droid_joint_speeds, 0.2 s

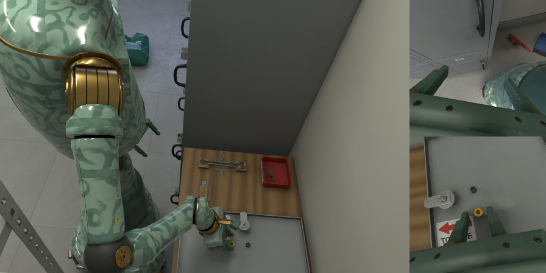R joints -12 54 -31 105 17 -56 -92, 339 -399 901, 54 -17 -82, -31 -95 0, 34. L joints -20 6 -13 56 -77 6 -132, 187 192 688, 54 -21 -81, -62 -76 -21, 110. Torso joints 531. Base. Camera 69 -761 1888, 23 60 -76, 96 -26 9

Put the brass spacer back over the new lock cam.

[0.14, -0.11, -0.08, -0.25, -0.03, 0.14, -0.11, 0.69, 0.00, 0.00, 0.01, 0.00, 0.00, 0.01, -0.01, 0.00, 0.000, 0.000, 0.000, 0.00]
